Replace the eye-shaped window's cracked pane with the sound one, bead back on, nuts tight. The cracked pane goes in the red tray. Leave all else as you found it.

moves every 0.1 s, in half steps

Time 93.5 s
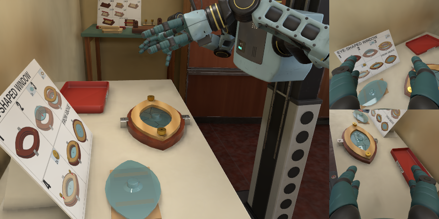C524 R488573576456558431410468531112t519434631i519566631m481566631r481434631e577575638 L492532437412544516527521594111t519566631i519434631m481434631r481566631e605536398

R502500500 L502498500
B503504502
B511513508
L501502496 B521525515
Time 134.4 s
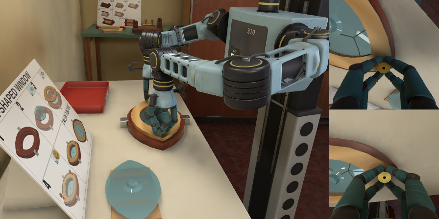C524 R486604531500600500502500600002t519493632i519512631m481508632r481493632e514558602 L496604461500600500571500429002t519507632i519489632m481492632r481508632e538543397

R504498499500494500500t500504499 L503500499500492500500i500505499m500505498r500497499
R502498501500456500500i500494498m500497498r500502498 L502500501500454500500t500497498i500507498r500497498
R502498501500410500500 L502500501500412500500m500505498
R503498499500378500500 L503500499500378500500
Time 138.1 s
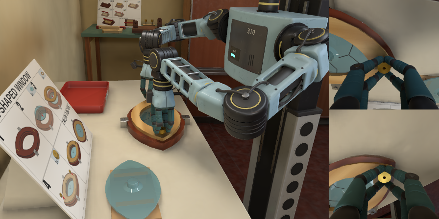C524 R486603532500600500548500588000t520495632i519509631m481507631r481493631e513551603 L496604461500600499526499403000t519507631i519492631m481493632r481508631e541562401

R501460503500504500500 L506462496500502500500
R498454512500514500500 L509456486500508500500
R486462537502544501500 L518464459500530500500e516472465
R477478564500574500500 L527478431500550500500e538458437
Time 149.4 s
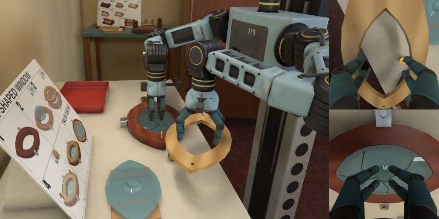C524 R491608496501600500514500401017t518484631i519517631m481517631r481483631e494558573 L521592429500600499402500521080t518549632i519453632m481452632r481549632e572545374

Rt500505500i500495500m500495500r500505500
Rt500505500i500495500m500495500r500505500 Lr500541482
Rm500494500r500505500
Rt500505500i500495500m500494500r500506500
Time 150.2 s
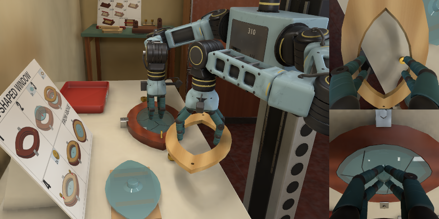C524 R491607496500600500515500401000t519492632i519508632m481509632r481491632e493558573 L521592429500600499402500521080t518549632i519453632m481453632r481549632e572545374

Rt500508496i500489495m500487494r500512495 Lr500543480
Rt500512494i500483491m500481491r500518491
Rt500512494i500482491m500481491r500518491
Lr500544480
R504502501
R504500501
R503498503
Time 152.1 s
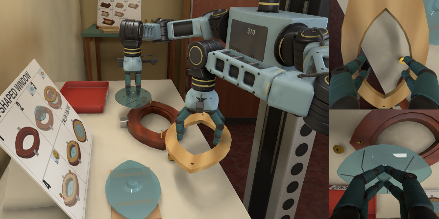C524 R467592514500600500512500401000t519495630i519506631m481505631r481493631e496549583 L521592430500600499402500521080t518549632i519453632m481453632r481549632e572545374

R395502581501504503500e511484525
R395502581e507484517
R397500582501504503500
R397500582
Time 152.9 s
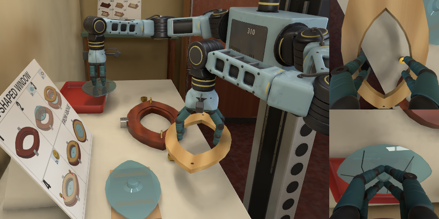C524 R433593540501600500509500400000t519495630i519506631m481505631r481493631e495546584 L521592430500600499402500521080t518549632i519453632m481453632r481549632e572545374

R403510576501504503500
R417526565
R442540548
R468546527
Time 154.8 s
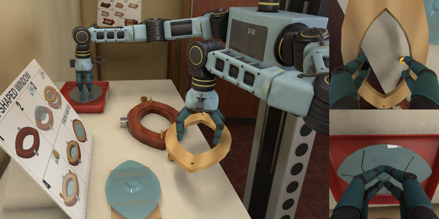C524 R416605553500600500507500400000t519495630i519506631m481505631r481493631e491548572 L521592430500600499402500521080t519549632i519453632m481453632r481549631e572545374

R498542499
R502534501
R502524501
R504512499
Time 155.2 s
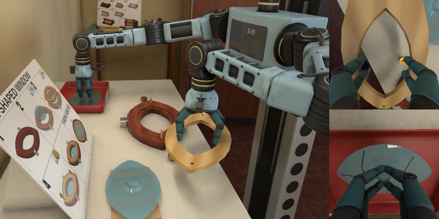C524 R415612553500600500507500400000t519495630i519506631m481505631r481493631e490550570 L521592430500600499402500521080t519549632i519453632m481453632r481549631e572545374

hold
hold
hold
R502502501i500484492
Rt499504497i500491495m500492495r500509495
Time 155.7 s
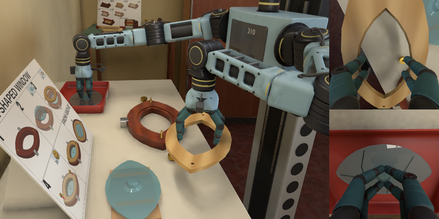C524 R416612553500600500507500400000t519495630i519506631m481505631r481493631e490550570 L521592430500600499402500521080t519549632i519453632m481453632r481549631e572545374

Rt499492500i500505499m500506499r500495499
Rt499484500i500515500m500516500r500486500
Rt499483501i500516501m500517501r500484501
Rt500484501i500515501m500515501r500484501
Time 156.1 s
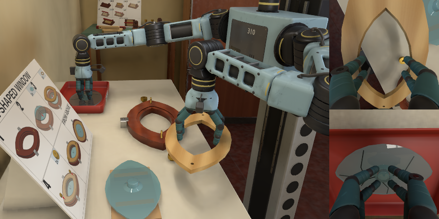C524 R415613552500600500507500400022t518480631i519518631m481518631r481482631e490550570 L521592430500600499402500521080t519549632i519453632m481453632r481549631e572545374

Rt500494501i500507501m500507501r500493501
Rt500499500i500502500m500502500r500498500
R504496499t500502500r500501500
R504486499t500502500
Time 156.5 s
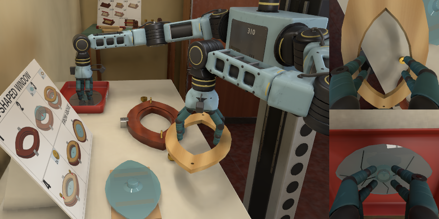C524 R415612553500600500507500400030t518477631i519523631m481522631r481477631e490550570 L521592430500600499402500521080t519549632i519453632m481453632r481549631e572545374

R504472499
R504462501
R504456501
R504444501
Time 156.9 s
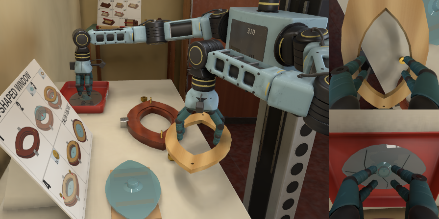C524 R416606553500600500507500400029t518478631i519523631m481522631r481477631e490549571 L521592430500600499402500521080t519549632i519453632m481453632r481549631e572545374

R503432497e500468506
R509418484496502507500
R519414466489502515500
R536430436478504529500
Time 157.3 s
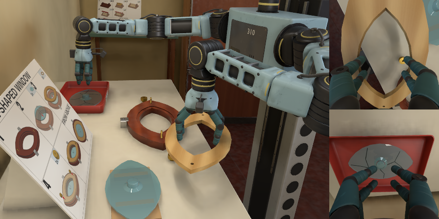C524 R417593549494600497506497400028t518478631i519523631m481522631r481477631e491544576 L521592429500600499402500521080t519549632i519453632m481453632r481549631e572545374

R552454407470504539500
R562474388467506542500
R565482378466504539500
R567486375470504532500
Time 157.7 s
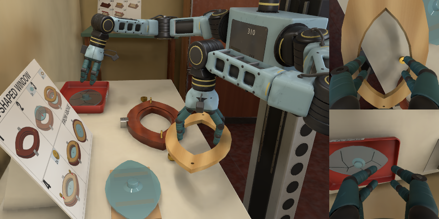C524 R424589533472595483505484401028t518478631i519523631m481522631r481477631e499547590 L521592430500600499402500521080t519549632i519453632m481453632r481549631e572545374

R565490372472504527500e510512509
R565494372479504520500e497514491
R565496372483504513500e483516469
R563496371487504506500e471518448
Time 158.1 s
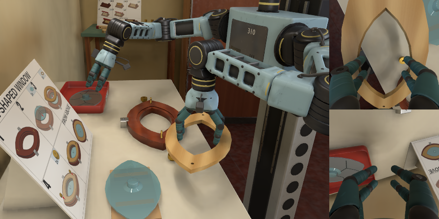C524 R436587508458587472505472404028t518478631i519523631m481522631r481477631e499549590 L521592430500600499402500521080t519549632i519453632m481453632r481549631e572545374

R561498373491504501500
R560500375497504495500
R560500375504504489500
R558502374508506482500
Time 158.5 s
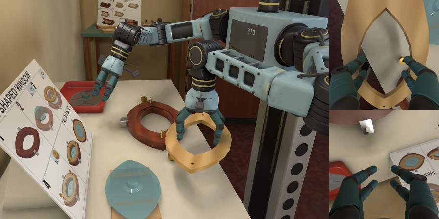C524 R445587489460587472502470405028t518478631i519523631m481522631r481477631e493552576 L521592430500600499402500521080t519549632i519453632m481453632r481549631e572545374

R556504373514506477500
R556508373518506470500
R558508376522504465500
R555510377526504460500
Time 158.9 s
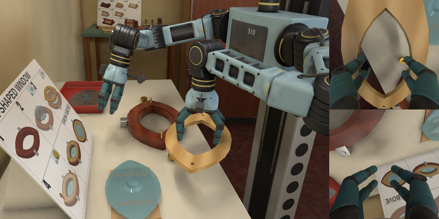C524 R455589465477596484494482402028t518478631i519523631m481522631r481478631e488551550 L521592429500600499402500521080t519549632i519453632m481453632r481549631e572545374

R553510385528504459500
R544508405525504464500
R535506432520504473500
R523504463511502485500
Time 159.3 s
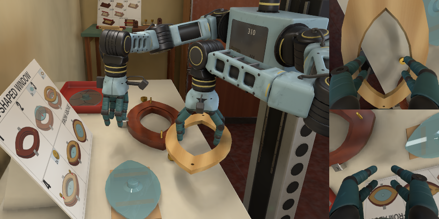C524 R463591449498600499489499401028t518478631i519523631m481522631r481478631e493546522 L521592429500600499402500521080t519549632i519453632m481453632r481549631e572545374

R511500487504502493500
hold
hold
hold
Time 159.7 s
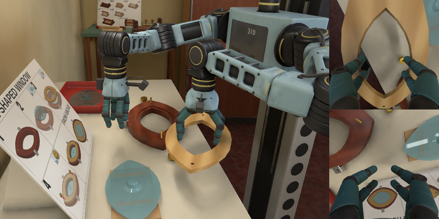C524 R463591448500600501488501401028t518478631i519523631m481522631r481478631e496545517 L521592429500600499402500521080t519549632i519453632m481453632r481549631e572545374

Lt501534487
hold
hold
R500500506
hold
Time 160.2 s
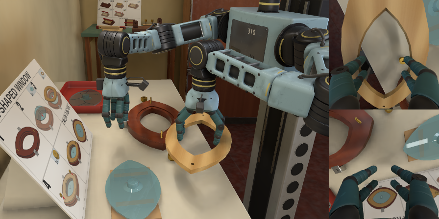C524 R463591448500600500488500401028t518478631i519523631m481522631r481478631e495545518 L521592429500600500402500521080t519549631i519453632m481453632r481549631e572545374

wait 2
R503498505
B500500501
B501501503
B502502506
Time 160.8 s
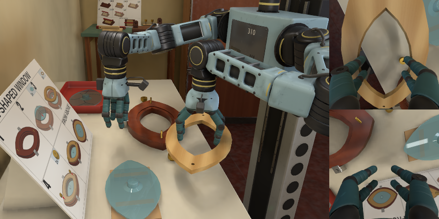C524 R463591448500600500489500401028t518478631i519523631m481522631r481478631e495545518 L521592429500600499402500521080t519549631i519453632m481453632r481549632e573545374

B502503509
B503504512
B503505513
B503505515
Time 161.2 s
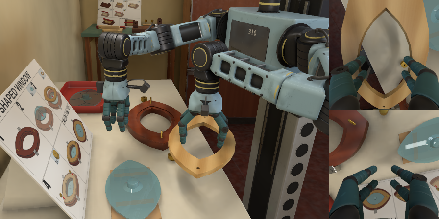C524 R464591443500600500492500400028t518478631i519523631m481522631r481478631e494545513 L522592425500600499402500518080t519549631i519453632m481453632r481549632e576545371

B504505516
B504505517
B504506517
B504506517
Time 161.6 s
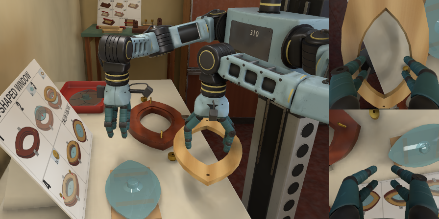C524 R467591433500600500497500400028t518478631i519523631m481522631r481478631e493545505 L526592419500600499401500513080t519549631i519453632m481453632r481549632e582545368

B504505516
B504504515
B503504514
B503504512
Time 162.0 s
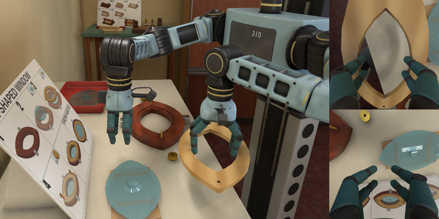C524 R469591425500600500502500400028t518478631i519523631m481522631r481478631e492545498 L529592414500600499400500508080t519549631i519453632m481453632r481549632e587545365

Lt502534487 B502503509
B502503507
B501502504
hold
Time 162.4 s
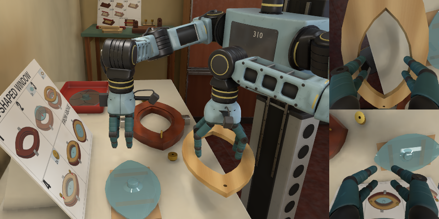C524 R470591421500600500504500400028t518478631i519523631m481522631r481478631e491545495 L530592411500600500400500506080t519549631i519453632m481453632r481549632e590545364

B500500502
B501501505
B502503508
B503504511
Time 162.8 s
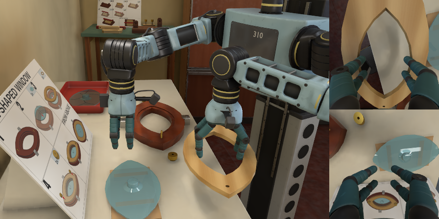C524 R471591420500600500505500400028t518478631i519523631m481522631r481478631e491545493 L531592410500600499400500505080t519549631i519453632m481453632r481549632e591545363

B504504514
B504505515
B504505516
B504505516
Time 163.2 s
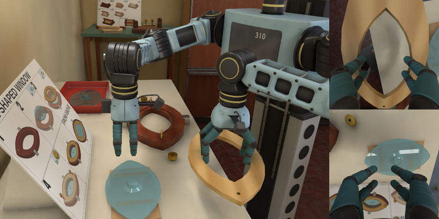C524 R474591412500600500509500400028t518478631i519523631m481522631r481478631e491545486 L534592405500600499400500500080t519549631i519453632m481453632r481549632e596545361

B504505516
B503505515
B503505514
B503504511
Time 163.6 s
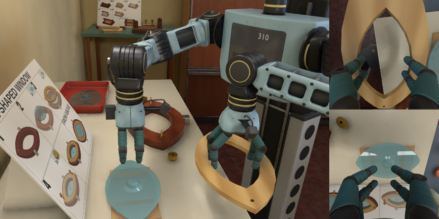C524 R477591405500600500513500401028t518478631i519523631m481522631r481478631e491545479 L538592400500600500400500496080t519549631i519453632m481453632r481549632e602545359

B502503508
hold
hold
L501498506500500500500
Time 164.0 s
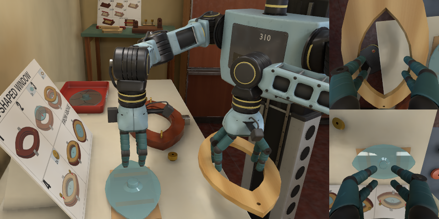C524 R479591401500600500515500401028t518478631i519523631m481522631r481478631e491545477 L539592398500600499400500494080t519549631i519453632m481453632r481549632e604545358

L501498503
hold
hold
hold
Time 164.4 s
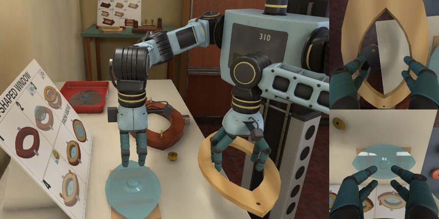C524 R478591401500600500515500401028t518478631i519523631m481522631r481478631e491545477 L539592398500600500400500494080t519549631i519453632m481453632r481549632e604545358

hold
R499514504t500501500i500498500m500498500r500502500
R499530504t500505499i500492498m500493498r500508498 L501498503
R499548504500498500500t500502499i500497499m500497499r500503499
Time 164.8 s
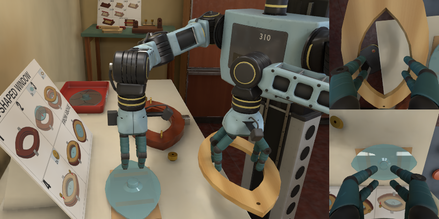C524 R478594402500600500515500401023t518480631i519519631m481519630r481481631e491546477 L539592398500600500400500494080t519549631i519453632m481453632r481549632e604545358

R501556503t500506498i500491497m500492497r500509497
R499558502t500499501i500501501m500501501r500499501
R499554504t500499501i500502501r500498501
R501544503
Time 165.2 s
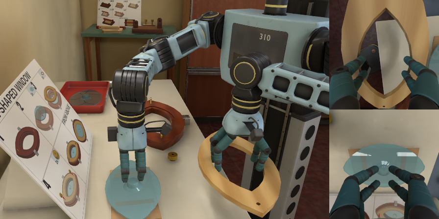C524 R478603402500600501516501401020t518481631i519517630m481517630r481483630e492550477 L539592398500600500400500494080t519549631i519453632m481453632r481549632e604545358

R502534504
R501526503
R501522503
R501514503
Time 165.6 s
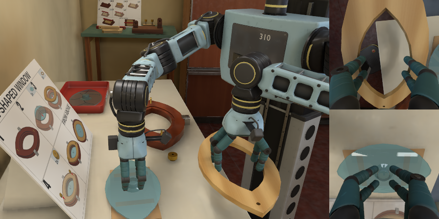C524 R478609401500600501516501401022t518481631i519519631m481519631r481481631e493552477 L539592398500600500400500494080t519549631i519453632m481453632r481549632e604545358

hold
hold
hold
Rt500505500i500496500m500496500r500504500
hold
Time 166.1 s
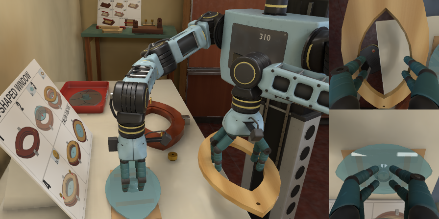C524 R478610401500600500516500401021t518481631i519519631m481519631r481481631e493553477 L539592398500600500400500494080t519549631i519453632m481453632r481549632e604545358

Rt500505500i500496500m500496500r500504500
Rt500505500i500496500m500496500r500504500
Rt500505500i500496500m500496500r500504500
Rt500505500i500496500m500496500r500504500
